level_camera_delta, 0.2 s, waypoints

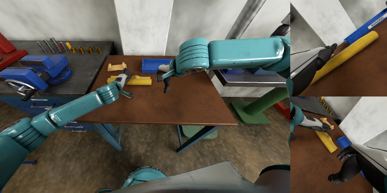R 83 324 333, 0 100 0, -24 0 97, 62, tips 15 8 124, 21 85 125, 4 85 125. L -109 422 428, 13 90 42, 1 42 -91, 29, tips 53 -105 74, 27 -144 97, 4 -153 102. Base. Camera 1270, 0 78 63, 100 0 0

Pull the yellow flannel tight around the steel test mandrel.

R500500500500500500499t500500500i500500500m500500500 L499502456500500500501t502500500i500500500m500500500 B500500500
